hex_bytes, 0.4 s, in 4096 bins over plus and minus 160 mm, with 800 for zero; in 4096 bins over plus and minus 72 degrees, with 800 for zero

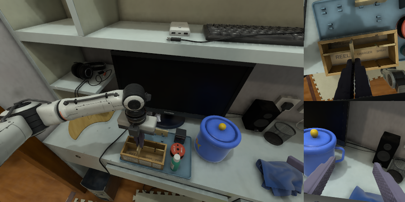R 465 381 160, -13 42 90, 99 0 14, 81. L -50 488 272, 0 100 0, 97 0 -25, 4. Base. Head 14 42. Camera 606, 0 67 74, 100 0 0

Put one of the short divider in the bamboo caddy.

8008008008008008005E480080C83A8017FF7F0FFB800800800800800
